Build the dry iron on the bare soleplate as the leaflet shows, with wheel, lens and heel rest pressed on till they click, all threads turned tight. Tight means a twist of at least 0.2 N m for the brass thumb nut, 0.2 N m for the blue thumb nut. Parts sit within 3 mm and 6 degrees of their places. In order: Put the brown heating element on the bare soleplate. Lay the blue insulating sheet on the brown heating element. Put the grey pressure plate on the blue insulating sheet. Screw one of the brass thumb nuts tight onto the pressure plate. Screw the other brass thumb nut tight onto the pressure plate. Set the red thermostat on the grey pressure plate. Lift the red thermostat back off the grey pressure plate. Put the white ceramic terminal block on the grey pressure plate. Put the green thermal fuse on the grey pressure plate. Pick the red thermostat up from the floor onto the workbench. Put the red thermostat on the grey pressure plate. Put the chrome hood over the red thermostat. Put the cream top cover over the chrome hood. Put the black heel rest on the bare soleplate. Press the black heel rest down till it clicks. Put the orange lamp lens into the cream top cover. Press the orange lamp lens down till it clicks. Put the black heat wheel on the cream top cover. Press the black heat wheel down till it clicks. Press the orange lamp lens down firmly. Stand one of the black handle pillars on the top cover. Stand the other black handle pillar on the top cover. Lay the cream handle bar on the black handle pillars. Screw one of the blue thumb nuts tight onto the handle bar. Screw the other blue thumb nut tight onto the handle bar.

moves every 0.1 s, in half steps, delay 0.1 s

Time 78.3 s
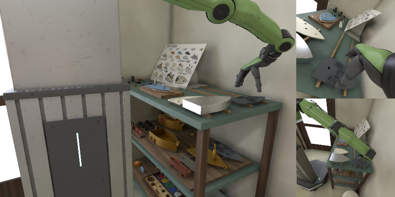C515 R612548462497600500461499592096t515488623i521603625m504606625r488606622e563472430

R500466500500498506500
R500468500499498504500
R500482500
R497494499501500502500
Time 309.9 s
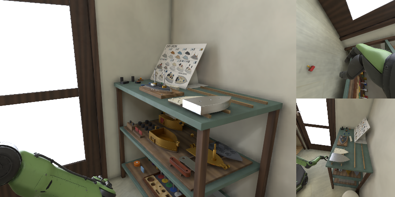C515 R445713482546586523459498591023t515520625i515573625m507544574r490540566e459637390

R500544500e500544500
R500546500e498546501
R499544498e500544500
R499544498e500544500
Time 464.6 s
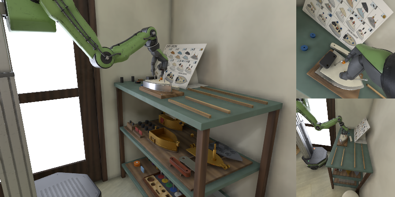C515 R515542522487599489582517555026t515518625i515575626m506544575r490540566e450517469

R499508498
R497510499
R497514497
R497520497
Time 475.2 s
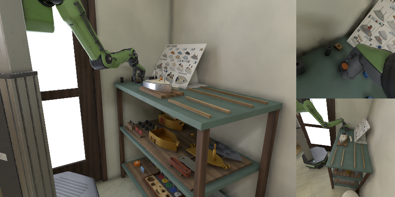C515 R483563589493599508569499572021t515523624i515572625m506544564r490542556e442521499

hold
R500498500
R500496500
R500492500
R500488500
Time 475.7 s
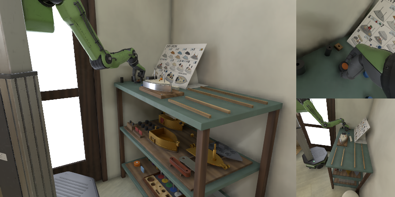C515 R483563589493599508569499572021t515523624i515572625m506545563r490543556e442521499

R500482500
R500478500500502500500
R500472500
R498462501
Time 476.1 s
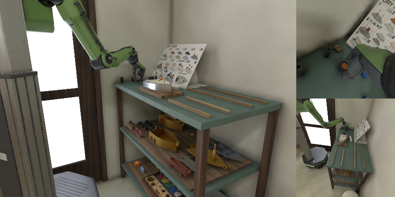C515 R483559589493599508570499571021t515523624i515572625m506545563r490543556e443521499

R489442506500498500500
R478424509500494500500
R470416512498492501500
R470414512498492501500
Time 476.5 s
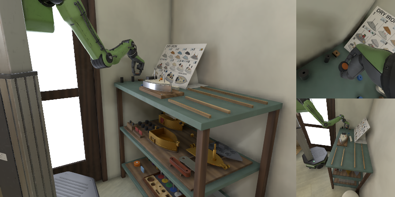C515 R480546590493599508568499573021t515523624i515572625m506545563r490543556e442519502

R469414510498492501500
R469416508500492500500
R473422507500492500500
R477430507500494500500
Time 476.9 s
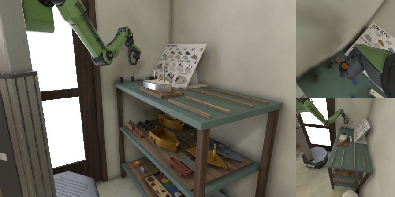C515 R475529592493600507565499576021t515523624i515572625m506545563r490543556e442516508

R481442506501496502500
R484458503498496501500
R490476501
R496492501
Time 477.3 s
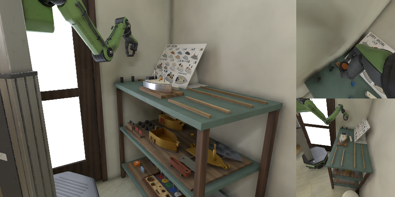C515 R470516593492600507561499579021t515523624i515572625m506545563r490543556e442512514

R498500501500500500500
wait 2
R500500500
B500500497
B500500488
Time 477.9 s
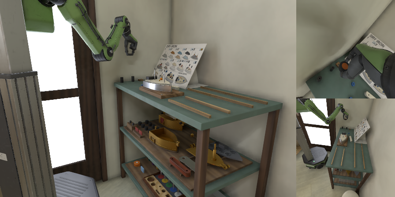C515 R470516593492599506561500579021t515523624i515572625m506545563r490543556e442512514

B500500475
R502500499 B500500461
B500500449
R501500497 B500500440
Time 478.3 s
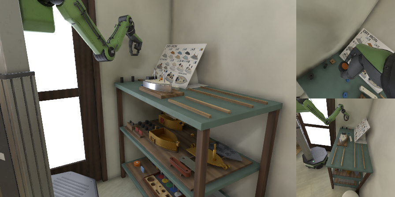C515 R483516581493600507569500572021t515523624i515572625m506545563r490543556e447512506

B500500433
B500500427
R499498498 B500500423
R501498497 B500500423
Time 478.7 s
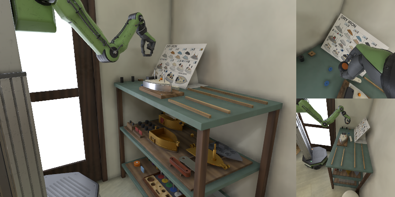C515 R506516554495600508583500556021t515523624i515572625m506545563r490543556e454512488

B500500426
B500500430
Rt499510499i502488498r500501500 B500500436
R499500503 B500500444
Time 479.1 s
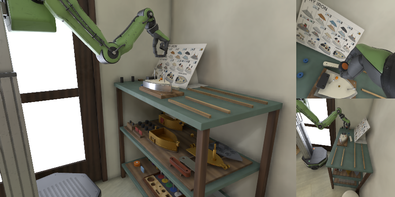C515 R522516523497600509593500537021t515522624i515572625m506545563r490543556e457512469

B500500455
B500500468
Rt502512498i501490498 B500500481
R501500502
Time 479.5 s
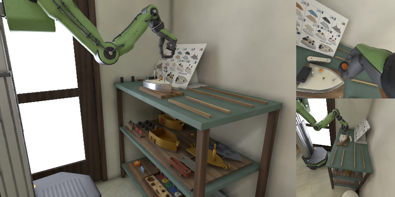C515 R527516506498599510596500527022t514522625i516571625m506545563r490543556e457512460

R499500503
hold
R500500500
hold
